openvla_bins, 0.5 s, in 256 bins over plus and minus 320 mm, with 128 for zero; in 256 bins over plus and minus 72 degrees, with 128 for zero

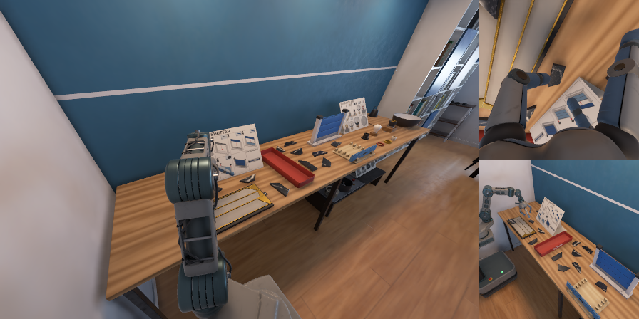R -159 105 807, -4 67 74, -26 -72 64, 52, tips 0 -36 158, 124 0 138, 0 36 157, -124 0 138. Base. Head -34 34. Camera 1430, 0 -82 -57

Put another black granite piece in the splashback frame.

128 138 150 109 95 94 84 128 128 128 128 128 128 128 128 128 128 128 128 128 128 128 128 128
